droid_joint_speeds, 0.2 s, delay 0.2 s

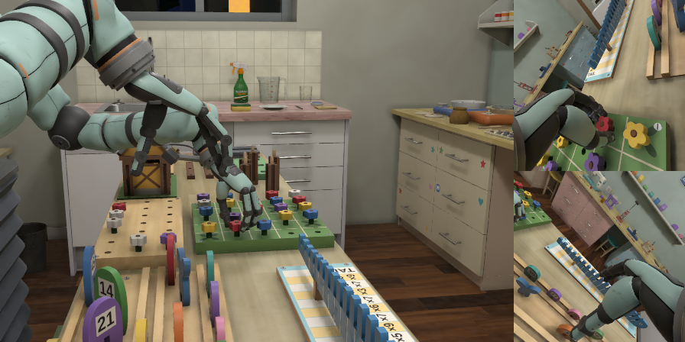R joints 43 54 -35 134 79 -121 106, 430 -183 198, 0 0 -100, 100 0 0, 81, tips 13 -10 103, 18 89 104, 3 90 105. L joints 33 25 -27 88 60 -75 14, 530 123 24, -1 0 -100, -77 64 1, 23, tips 12 -22 105, 20 -57 105, 5 -58 105. Torso joints 265. Base. Camera 424 -813 334, 15 96 -22, 99 -15 0

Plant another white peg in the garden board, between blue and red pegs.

[0.00, 0.00, 0.00, 0.00, 0.00, 0.00, 0.01, 0.00, 0.000, 0.000, 0.000, 0.000, 0.000, 0.000, 0.000, 0.000, 0.000, -0.04, 0.11, 0.04, 0.25, 0.18, -0.16, 0.06, 0.56, 0.000, 0.011, 0.000, 0.000, -0.009, 0.000, 0.000, -0.009, 0.000, 0.000, 0.000, 0.000, 0.00]
